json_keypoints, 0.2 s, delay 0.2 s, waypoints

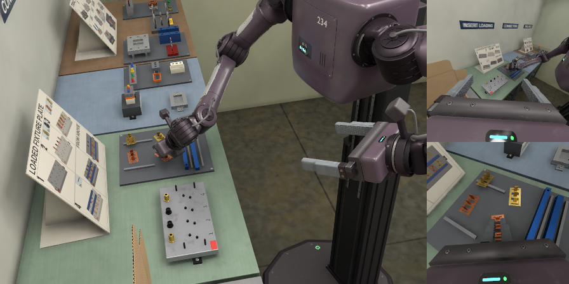R 482 -320 20, 20 -66 -73, -95 -30 1, 11. L 354 369 458, 43 -86 -29, -89 -45 3, 110. Base. Camera 781 919 991, -29 -74 -60, -91 41 -7
{"right": {"points": [457.6, -240.7, 106.7, 496.9, -314.9, 19.6, 467.4, -324.3, 19.8]}, "left": {"points": [302.7, 471.4, 493.2, 296.0, 339.1, 460.3, 411.8, 398.1, 456.5]}, "base": [0.0, 0.0, 0.000]}

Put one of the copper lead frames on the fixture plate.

{"right": {"points": [457.2, -240.6, 118.5, 491.4, -316.4, 31.3, 472.3, -322.4, 31.4]}, "left": {"points": [302.6, 471.1, 493.3, 296.0, 338.8, 460.3, 411.8, 397.8, 456.6]}, "base": [0.1, 0.1, 0.000]}
